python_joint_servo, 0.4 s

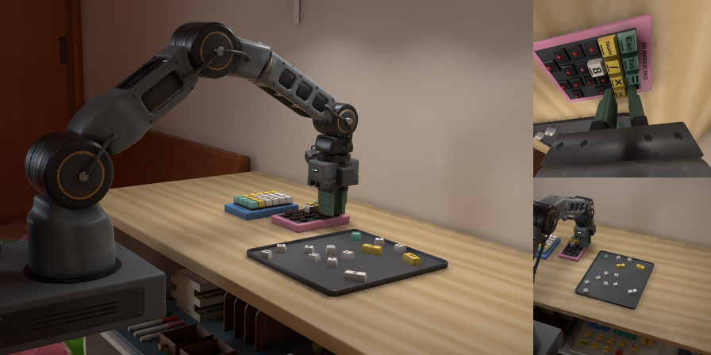R joints -1 46 74 0 59 -90, 620 7 40, 0 0 -100, 100 1 0, 20. Torso joints 375. Base. Camera -307 -1103 407, 55 81 -21, 83 -56 2
arm.servo_j([-0.012, 0.811, 1.295, 0.001, 1.032, -1.567])
arm.gripper.move(0.020)
torso.move(0.375)
base.move(0.000, 0.000, 0.000)

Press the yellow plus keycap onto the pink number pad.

arm.servo_j([-0.012, 0.793, 1.290, 0.002, 1.055, -1.567])
arm.gripper.move(0.031)
